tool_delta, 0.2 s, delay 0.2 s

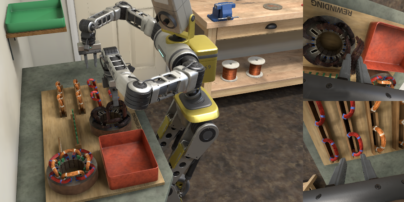R -317 856 1666, 0 100 0, -96 0 -27, 32. L -161 837 1286, 4 99 -13, 26 -14 -95, 12. Base. Camera 1028, -1 54 84, 100 1 0

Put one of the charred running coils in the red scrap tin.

R500500500500500500500 L516609515496500500488 B500500500
